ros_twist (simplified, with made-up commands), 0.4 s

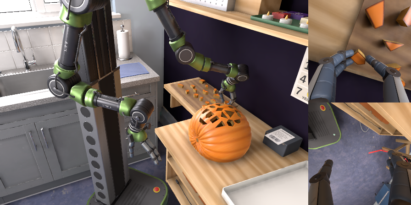R 258 -203 67, 30 -6 -95, 94 -14 31, 126, tips 0 -75 146, 12 74 147, -12 74 147. L 473 480 34, 2 6 -100, -93 37 0, 27, tips 0 22 146, 12 -22 147, -12 -21 147. Base. Camera 626 -830 778, -39 76 -52, 90 45 -1

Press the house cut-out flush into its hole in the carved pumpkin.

right_twist: {linear: {x: 0.000, y: 0.000, z: 0.000}, angular: {x: 0.00, y: 0.00, z: 0.00}}
right_gripper: {position: 0.126}
right_thumb: {thumb_x: 0.000, thumb_y: 0.000, thumb_z: 0.000}
right_index: {index_x: 0.000, index_y: 0.000, index_z: 0.000}
right_middle: {middle_x: 0.000, middle_y: 0.000, middle_z: 0.000}
left_twist: {linear: {x: 0.000, y: -0.001, z: 0.025}, angular: {x: 0.00, y: 0.00, z: 0.00}}
left_gripper: {position: 0.009}
left_thumb: {thumb_x: 0.000, thumb_y: -0.017, thumb_z: -0.007}
left_index: {index_x: 0.000, index_y: 0.009, index_z: -0.005}
left_middle: {middle_x: 0.000, middle_y: 0.011, middle_z: -0.005}
cmd_vel: {linear: {x: 0.000, y: 0.000}, angular: {z: 0.000}}
